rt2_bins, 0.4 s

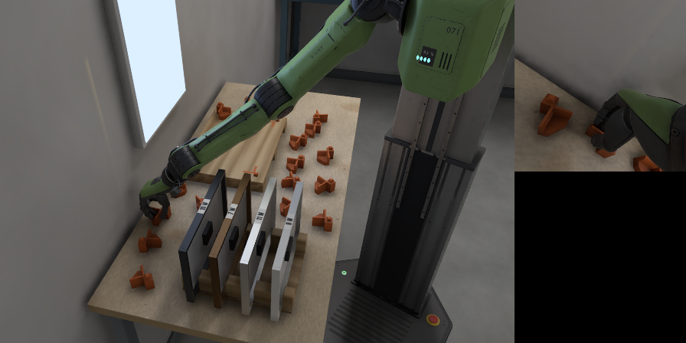R 482 -566 34, 3 2 -100, 38 -92 -1, 16, tips 15 31 124, 24 63 125, 7 62 125, -10 40 66. Base. Camera 1066 224 972, -62 -46 -64, -59 81 0

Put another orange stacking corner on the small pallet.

0 128 128 126 128 128 128 247 128 132 128 128 122 128 128 121 128 128 128 128 128 128 128
